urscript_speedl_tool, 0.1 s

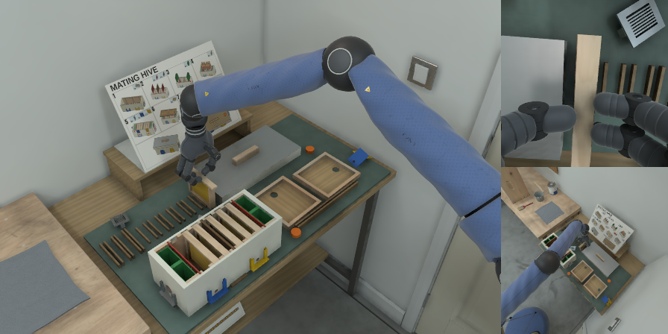R -168 1073 1160, 0 100 -1, -73 -1 -69, 13, tips 0 -19 158, 15 17 160, -15 17 159. Base. Camera 1189, -1 66 75, 100 1 0

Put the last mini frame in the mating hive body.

speedl(in_tool([-0.001, 0.000, -0.019, 0.00, 0.00, 0.00]), a=5)
rq_move(255)
set_thumb([0.000, 0.000, 0.000])
set_index([0.000, 0.000, 0.000])
set_middle([0.000, 0.000, 0.000])
set_base([0.000, 0.000, 0.00])
